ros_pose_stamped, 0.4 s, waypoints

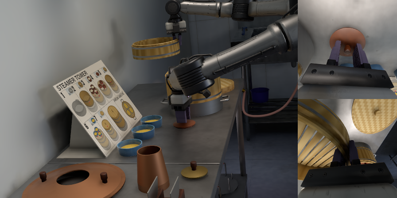R 674 -418 254, 0 0 -100, -93 -36 0, 13. L 528 46 33, 1 0 -100, 5 100 0, 33. Base. Camera 26 1503 557, 39 -88 -27, -92 -36 -13
right_pose: {position: {x: 0.6743, y: -0.4177, z: 0.2539}, orientation: {x: 0.825, y: -0.566, z: -0.001, w: 0.000}}
right_gripper: {position: 0.0130}
left_pose: {position: {x: 0.5280, y: 0.0458, z: 0.0325}, orientation: {x: 0.023, y: 1.000, z: 0.001, w: 0.003}}
left_gripper: {position: 0.0325}
base: {forward: 0.0000, left: 0.0000, turn_left: 0.000}

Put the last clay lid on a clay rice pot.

right_pose: {position: {x: 0.6751, y: -0.4181, z: 0.2549}, orientation: {x: 0.824, y: -0.566, z: 0.002, w: -0.004}}
right_gripper: {position: 0.0000}
left_pose: {position: {x: 0.5286, y: 0.0457, z: 0.0323}, orientation: {x: 0.023, y: 1.000, z: 0.001, w: 0.003}}
left_gripper: {position: 0.0000}
base: {forward: 0.0000, left: -0.0001, turn_left: 0.000}
